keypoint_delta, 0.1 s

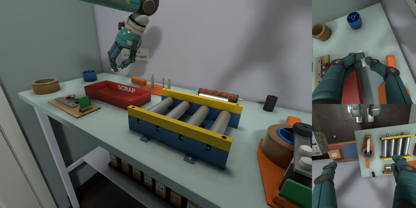R 218 -78 138, 0 100 -1, -79 0 61, 126, tips 0 -75 146, 12 74 147, -12 74 147. L -142 107 568, -49 82 30, 74 22 63, 3, tips 0 11 145, 12 -7 146, -12 -12 147. Base. Camera 190, 0 42 91, 100 0 0

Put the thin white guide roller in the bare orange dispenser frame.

R500500500 L481478502521510498527516502t500497498i500499500m500505498 B500500500
